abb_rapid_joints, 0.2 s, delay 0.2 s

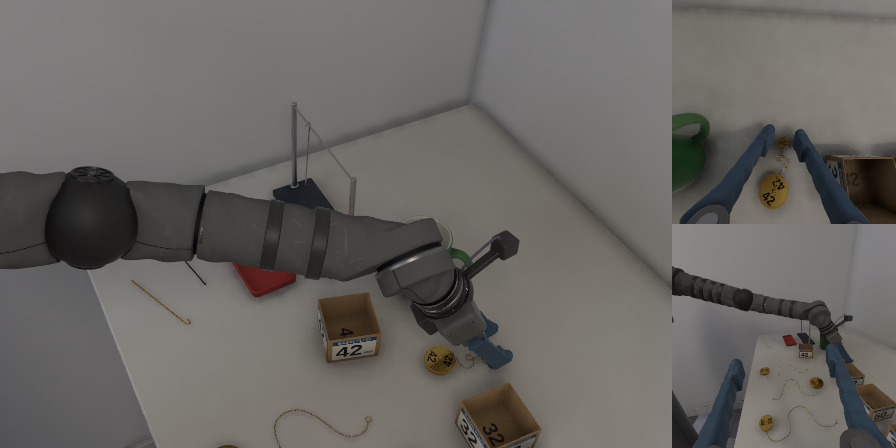R joints -2 37 20 111 -91 97 -98, 434 -266 227, 28 95 -11, 96 -27 11, 124. L joints 69 -4 -77 36 -143 59 9, 781 -55 27, 52 -20 -83, -36 -93 0, 30. Camera 247 -377 838, 44 54 -72, 80 -60 4
T_ROB_R: MoveAbsJ [-2.4,36.8,20.0,111.0,-90.9,96.6,-97.6], vmax, fine, tool0;
T_ROB_R: g_MoveTo 124.0;
T_ROB_L: MoveAbsJ [69.3,-4.5,-76.8,36.0,-143.2,58.7,8.8], vmax, fine, tool0;
T_ROB_L: g_MoveTo 29.6;

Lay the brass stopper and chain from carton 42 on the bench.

T_ROB_L: MoveAbsJ [71.1,-1.7,-77.7,42.3,-144.0,62.7,10.5], vmax, fine, tool0;
T_ROB_L: g_MoveTo 48.6;
